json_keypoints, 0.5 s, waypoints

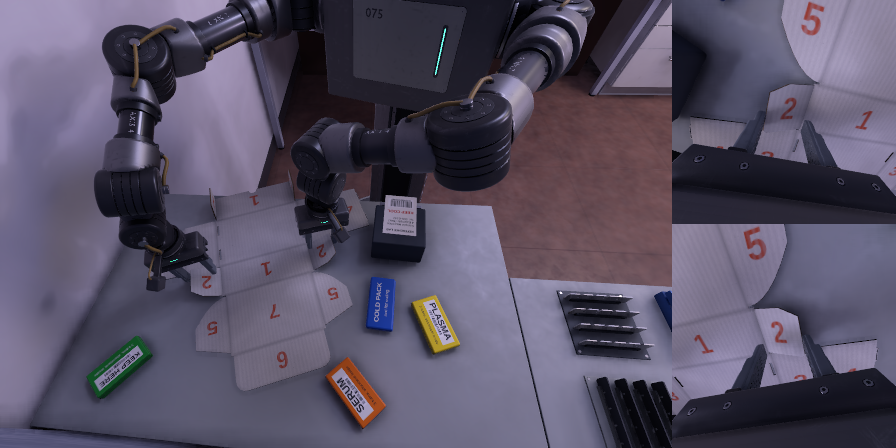R 626 -306 44, -4 6 -100, 61 -79 -8, 51. L 448 -74 42, 5 -7 -100, 61 -79 9, 51. Base. Camera 801 139 701, -51 -25 -82, -37 93 -5
{"right": {"points": [631.4, -312.8, 163.6, 604.6, -277.4, 46.7, 647.7, -333.6, 41.3]}, "left": {"points": [441.3, -65.5, 161.9, 469.1, -101.6, 45.4, 425.9, -45.8, 39.3]}, "base": [0.0, 0.0, 0.000]}

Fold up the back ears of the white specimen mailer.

{"right": {"points": [628.8, -308.8, 166.0, 600.7, -272.2, 50.2, 642.4, -325.5, 43.2]}, "left": {"points": [443.9, -70.0, 166.9, 472.7, -106.6, 51.2, 431.4, -53.0, 43.9]}, "base": [0.2, 0.0, -0.001]}
